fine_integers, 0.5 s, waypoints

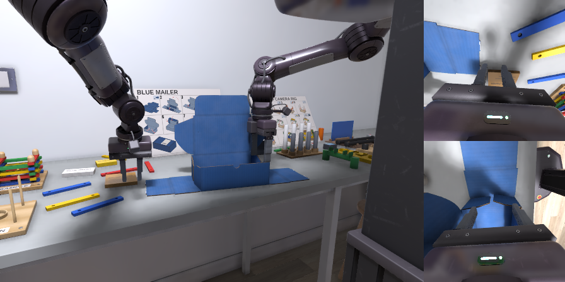R 418 -42 82, -1 0 -100, -100 0 1, 80. L 438 368 44, 26 0 -96, 0 100 1, 31. Base. Camera -315 375 302, 93 -31 -21, -32 -95 1
41819,-4214,8237,22125,-22197,-63,8037,43795,36814,4422,57,28740,67,3107,0,0,0

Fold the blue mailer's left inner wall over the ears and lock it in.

42032,-4442,6886,21994,-22134,-368,8179,44057,36658,4272,99,28755,66,3107,-24,-1,-2
